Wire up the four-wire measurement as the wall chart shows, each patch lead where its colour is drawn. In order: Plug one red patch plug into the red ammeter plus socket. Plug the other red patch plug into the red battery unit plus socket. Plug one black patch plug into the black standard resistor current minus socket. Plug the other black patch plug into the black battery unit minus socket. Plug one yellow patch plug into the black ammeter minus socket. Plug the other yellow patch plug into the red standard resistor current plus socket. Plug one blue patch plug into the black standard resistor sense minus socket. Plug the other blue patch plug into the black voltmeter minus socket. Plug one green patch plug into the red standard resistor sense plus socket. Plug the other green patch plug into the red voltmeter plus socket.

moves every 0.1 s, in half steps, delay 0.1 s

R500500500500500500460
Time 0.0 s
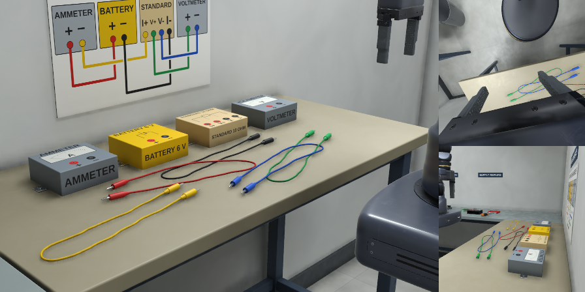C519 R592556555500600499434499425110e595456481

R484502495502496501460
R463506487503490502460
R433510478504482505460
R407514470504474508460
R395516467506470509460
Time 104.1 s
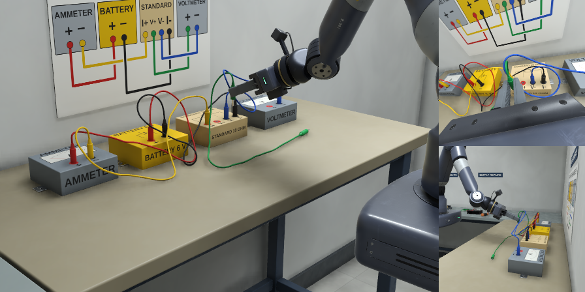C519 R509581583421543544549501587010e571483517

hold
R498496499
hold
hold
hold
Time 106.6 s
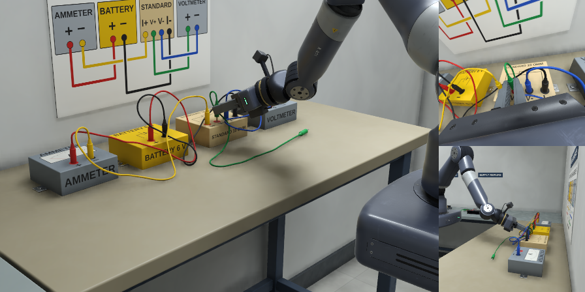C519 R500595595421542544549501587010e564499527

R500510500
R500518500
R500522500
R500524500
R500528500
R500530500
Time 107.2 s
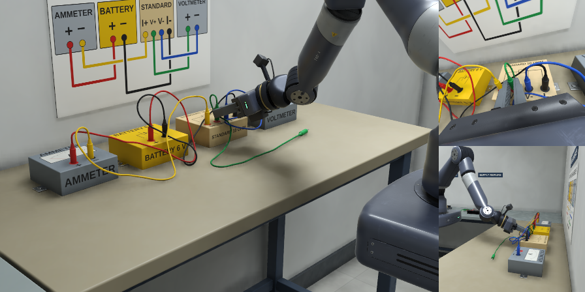C519 R500598595420541545549501587010e564502528

hold
R500522500
R500512500
R500504500
R500500500
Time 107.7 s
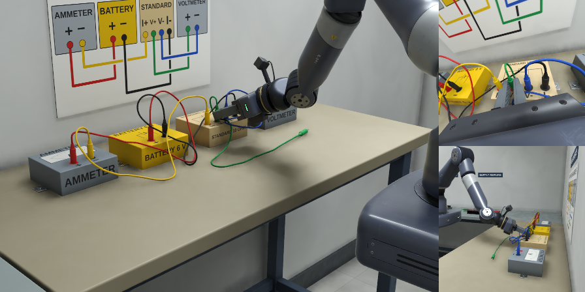C519 R500599595420540545549501587010e564502528

hold
hold
R501500498498500499512
hold
hold
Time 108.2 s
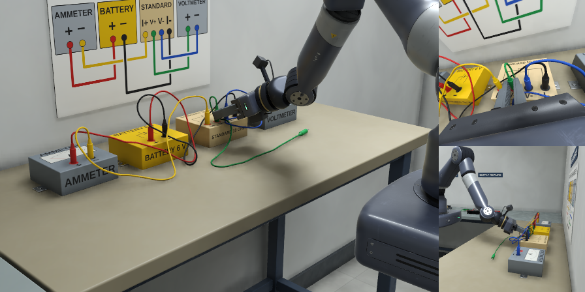C519 R500599595421542544549501587014e564502528

hold
R512494493
R530482484499496497500
R549466473494490487500
R562448464489480476500
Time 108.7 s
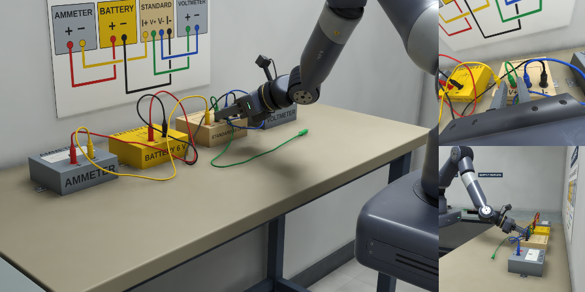C519 R503597594421543543548501588022e566499527

R563442463488472468500
R555450474487468462500
R548462486488468461500
R546472499490464457500
R545482508493460457500
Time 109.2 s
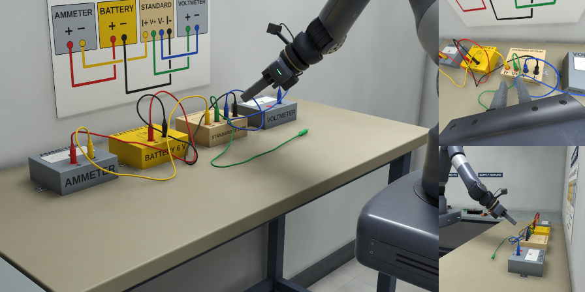C519 R517584586430569518525500597022e576483519

R545490515496458455500
R543496519499458454500
R542498523505456453500
R542502528508456455500
R541504529511454454500
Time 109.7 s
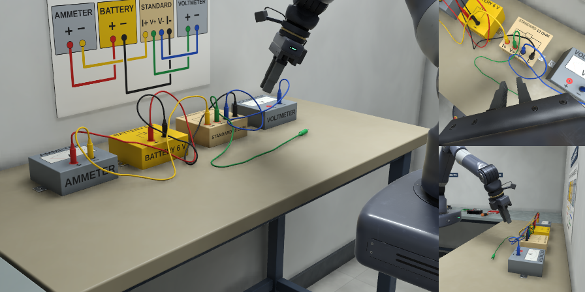C519 R529582591462592495486500599022e574488522

R541508529515454455500
R541512529520454458500
R542516528523452458500
R543522526526454460500
R543532521529456467500
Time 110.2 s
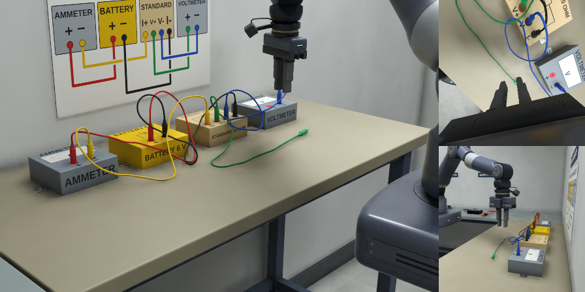C519 R541585599504600502444500583022e567494525

R542542516529462471500
R537548510525468476500
R526544505520476484500
R519532500514484490500
R511516498508492496500
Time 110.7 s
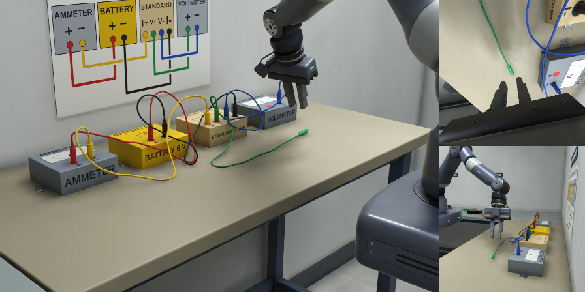C519 R550596604523592530420500560022e565492523

hold
hold
hold
R504508505500500500504
R509520511500498500500
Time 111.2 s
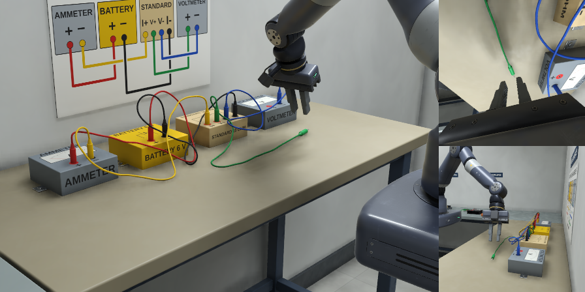C519 R552599604524591534418500557022e565492522

R513536516500496500500
R512544518500496500500
R508546513500496500500
R507540504
R503530499
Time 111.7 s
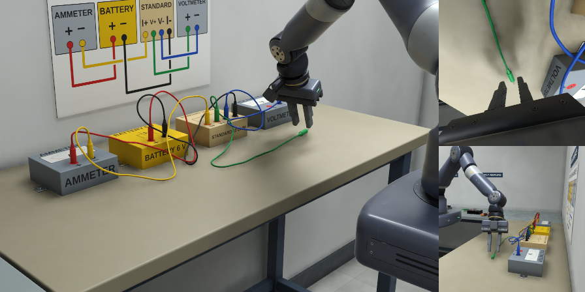C519 R554610608523591535416501554026e565500527

R501520498
R501514498
R501508498
hold
hold
R501502498500500500474
